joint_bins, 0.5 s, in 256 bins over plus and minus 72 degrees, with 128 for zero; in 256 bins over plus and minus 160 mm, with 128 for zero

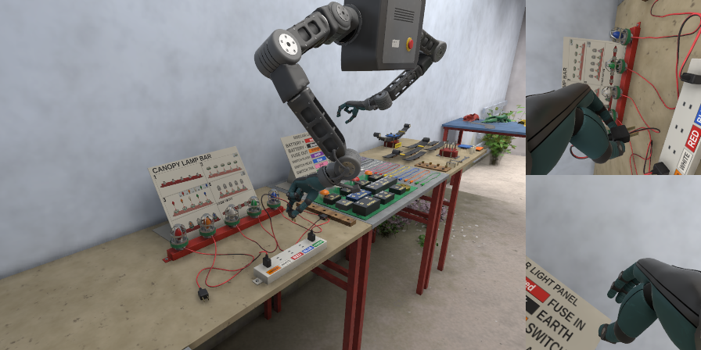R joints -35 82 -37 134 -71 -55 122, 318 -272 326, 57 10 -82, 80 15 58, 42, tips 15 18 124, 24 75 126, 6 75 125, -10 40 66. L joints -29 74 -92 96 113 89 -65, -61 537 174, 17 65 -74, -96 29 3, 9, tips 15 -30 124, 16 -63 125, 7 -45 62, -10 -43 56. Torso joints 671. Base. Camera -654 1177 588, 71 -63 -32, -67 -74 -2

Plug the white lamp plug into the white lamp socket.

128 128 128 128 128 128 128 111 128 128 128 128 128 128 128 128 128 128 128 128 128 119 135 114 146 136 124 0 128 128 128 128 128 128 128 128 128 128 128 128 128 128 128 128
